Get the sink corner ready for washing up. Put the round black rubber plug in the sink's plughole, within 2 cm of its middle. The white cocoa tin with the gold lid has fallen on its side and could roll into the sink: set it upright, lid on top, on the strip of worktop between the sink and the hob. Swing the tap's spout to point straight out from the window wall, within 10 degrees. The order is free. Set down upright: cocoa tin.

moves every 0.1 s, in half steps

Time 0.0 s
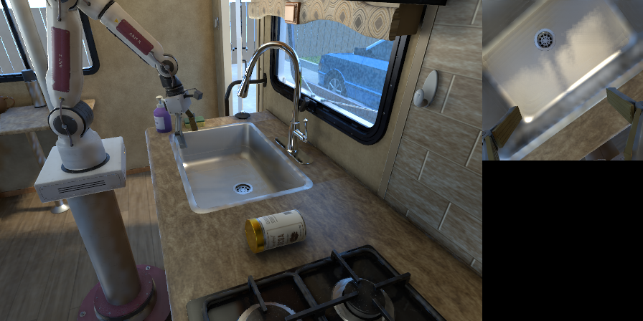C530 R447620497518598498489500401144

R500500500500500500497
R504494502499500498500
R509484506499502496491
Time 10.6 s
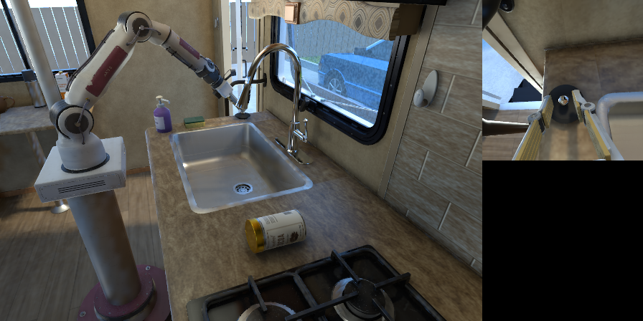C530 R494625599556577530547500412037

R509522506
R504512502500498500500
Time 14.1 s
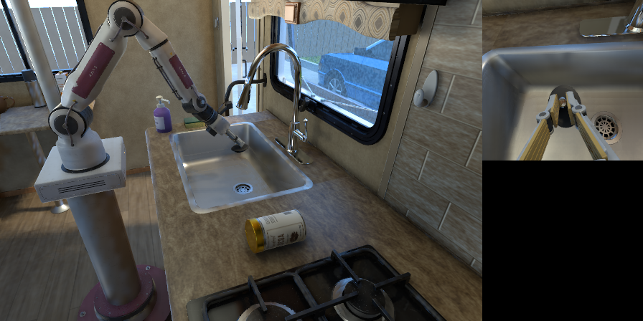C530 R493639528557575535553499415015

R501508487
hold
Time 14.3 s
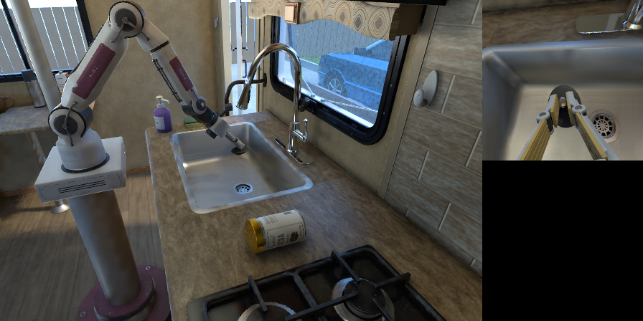C530 R493640526557575534553498415015

hold
hold
R500508490
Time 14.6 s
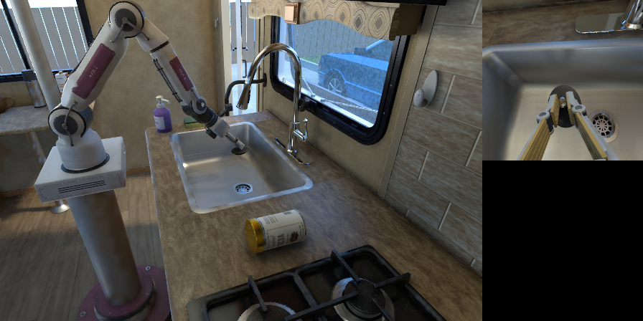C530 R493640526557575534553498415015

R501520477500498500500
R502540454
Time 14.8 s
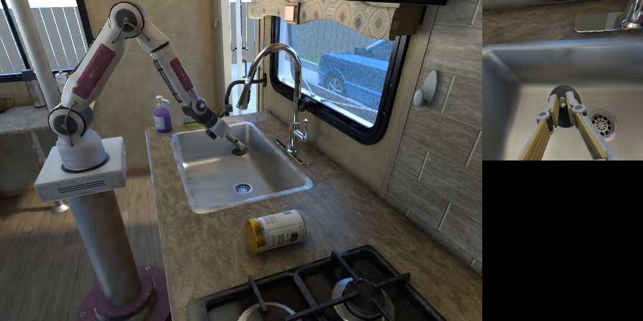C530 R493641525557575534553498415015

R502556434500496503500
R503570419500494503500
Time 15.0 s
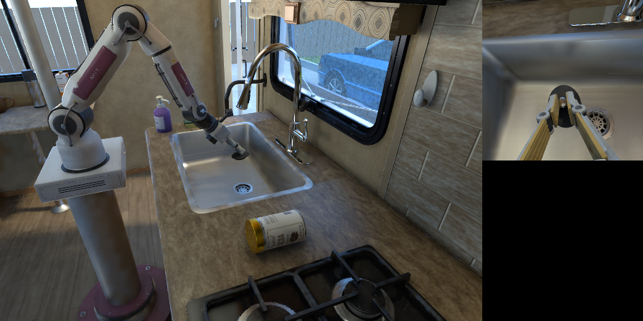C530 R493646520556575535554498416015

R504578413500494503500
R507586417500494503500
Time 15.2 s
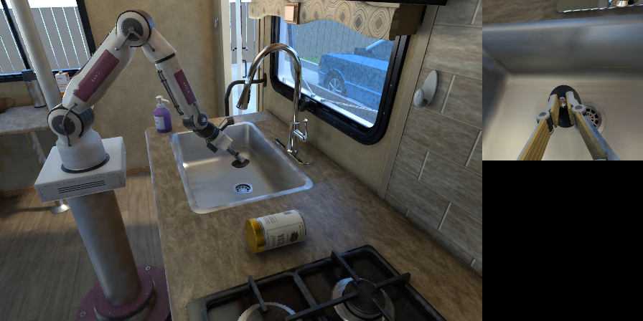C530 R494652513555576536556499417015

R508590425500496503500
R510588441500496503500
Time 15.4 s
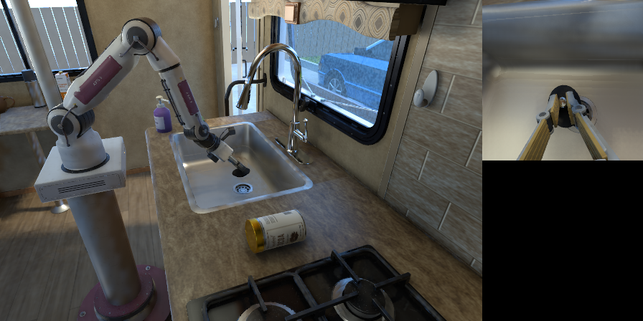C530 R494659507553576537557499418015

R510580459
R505564477
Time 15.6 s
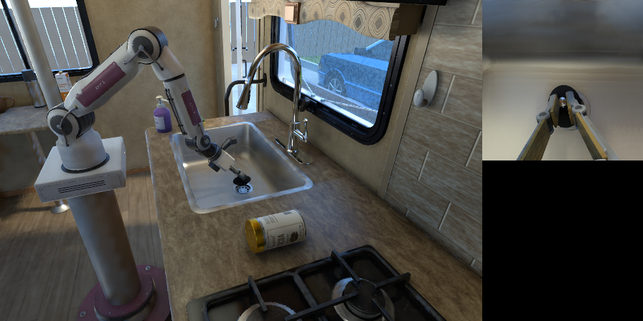C530 R495666503553576537558500419015

R502548489
R500530497
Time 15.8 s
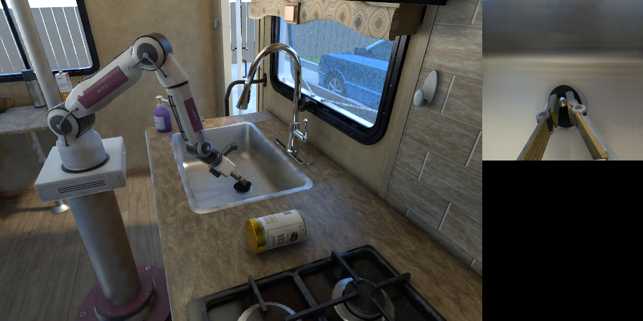C530 R495671501552577537558500419015

R502518499500500500527
hold
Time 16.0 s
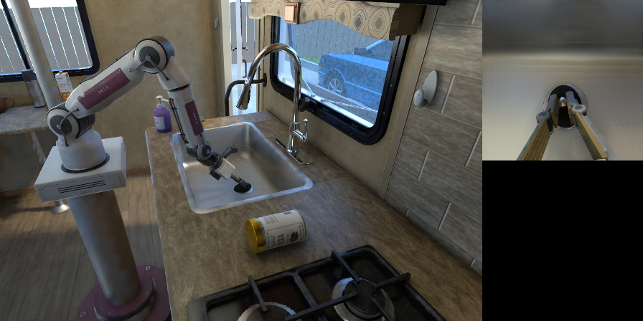C530 R495673501552577537558500419015

R500504500
hold
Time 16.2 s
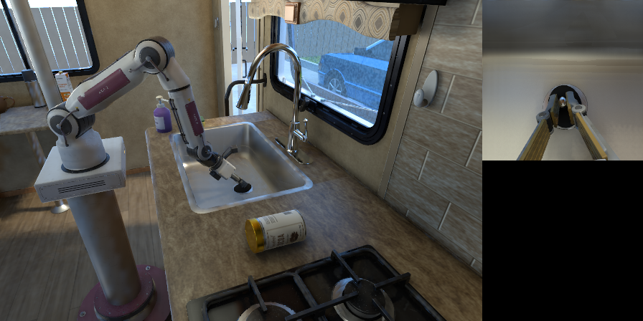C530 R495673501552576537558500419015

hold
hold
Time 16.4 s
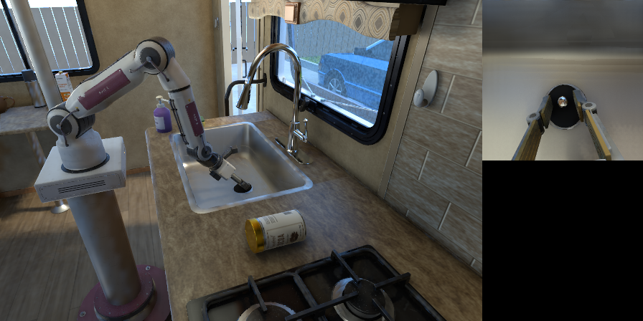C530 R495673501552577537558500419042

hold
hold
R499488498
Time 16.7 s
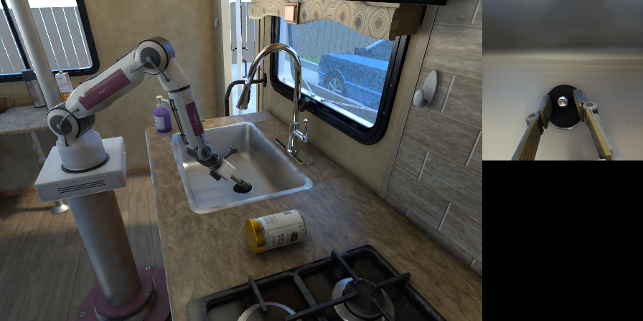C530 R495673501552577537558500419042

R497474492
R496452481500502500503
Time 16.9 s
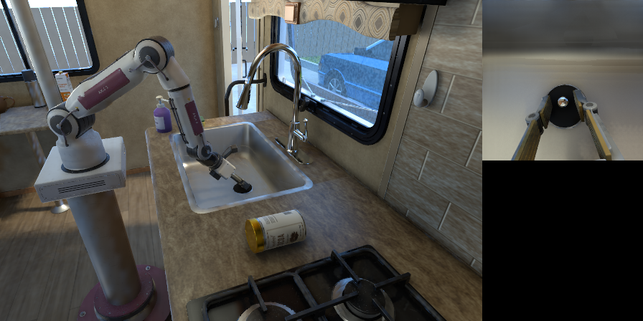C530 R495672501552577537558500419042

R497434465500502500508
R499418444502504499500
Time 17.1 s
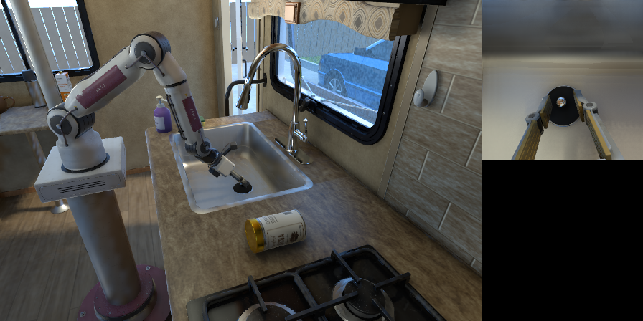C530 R495667499553576537558500418042

R501408423500504497513
R504406406500506497500
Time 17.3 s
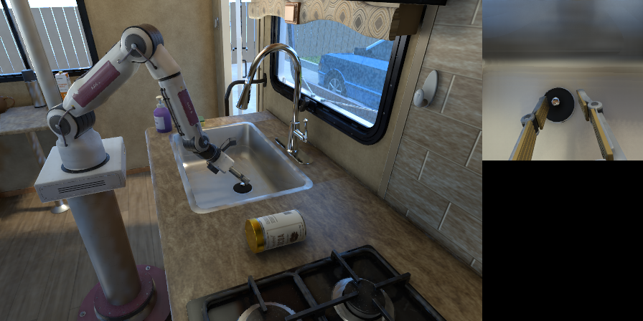C530 R495660493554576537557500418055

R507410397499506496505
R509414393499506496500
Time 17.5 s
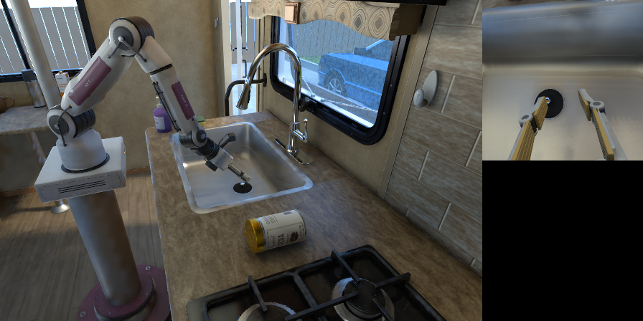C530 R495652485555575536555499417060

R511416389499506496506
R512418386499506496500
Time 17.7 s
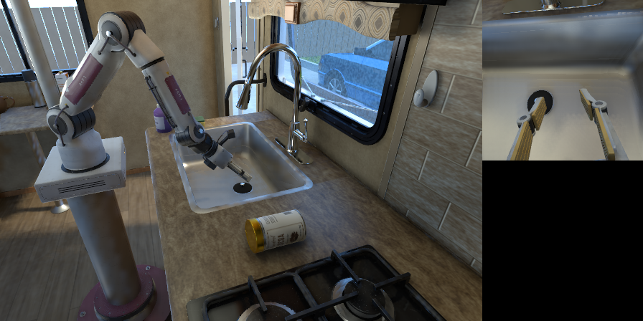C530 R496645476557575535554498416066

R510420384498508497505
R512424383498508497500
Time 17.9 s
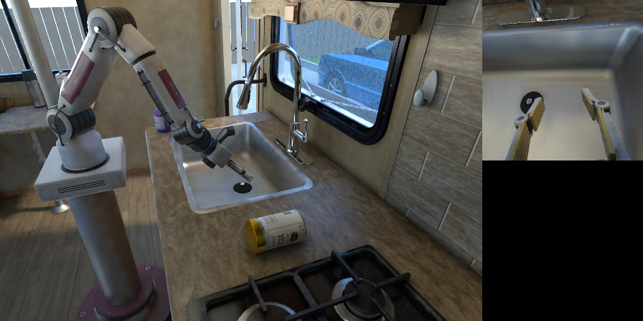C530 R497638466558574534552498415071

R512426383498508497505
R512428380499508496500
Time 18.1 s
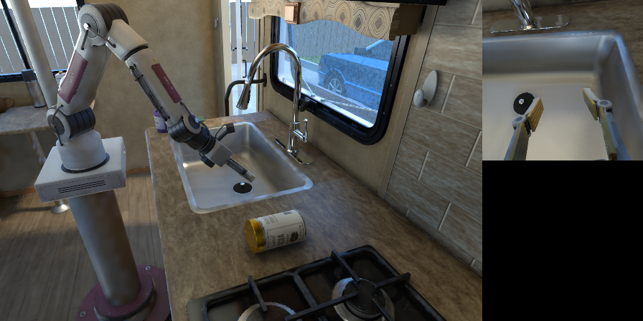C530 R498632456560574532550497414076

R514428379499508496506
R513430377
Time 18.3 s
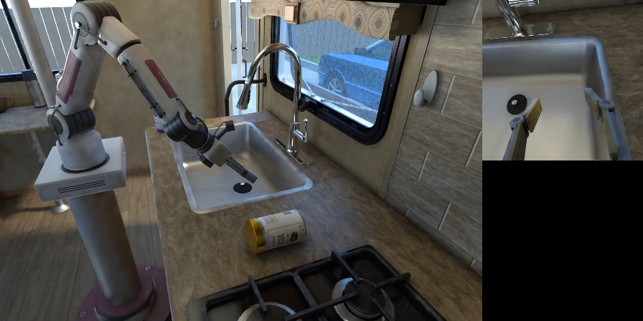C530 R499626447561573531548496413082

R513432377499506498505
R513436377499508498500
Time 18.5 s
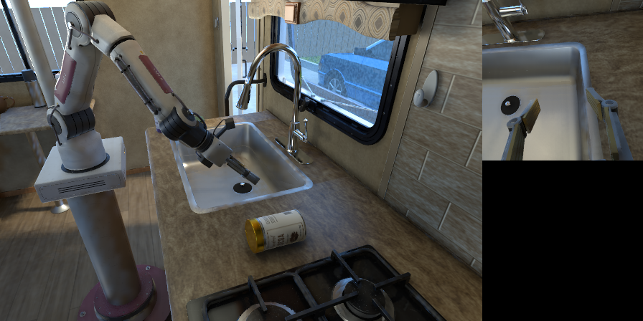C530 R500622439562573530547496412086

R515438376498508497506
R515440373498508497500
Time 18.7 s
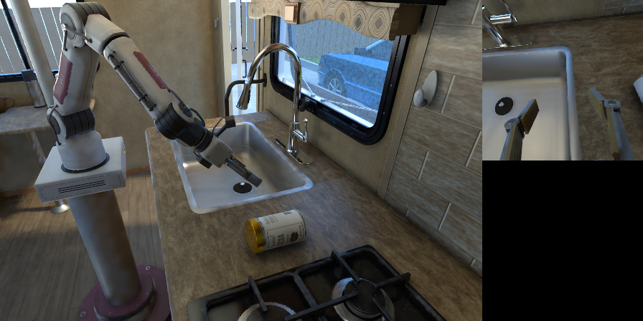C530 R502615426563572528545495411093

R515444373499508498506
R515452371500508497500
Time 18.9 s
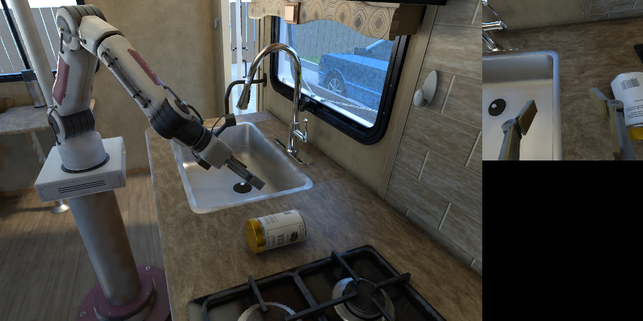C530 R503610416564572526543495410100

R514460369502510499508
R516478368502510499500
